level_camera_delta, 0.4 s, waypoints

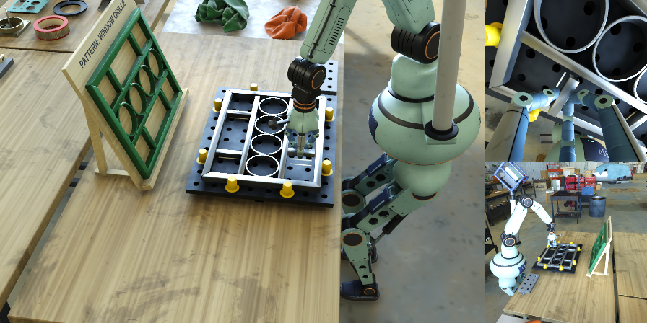R 157 1016 1190, 0 100 0, 14 0 99, 10, tips 0 -19 147, 7 7 143, -6 7 143. Base. Camera 1098, 0 67 75, 100 1 0

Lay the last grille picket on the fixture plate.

R500501501500500500490t500518491i496488495m506487493 B500500500
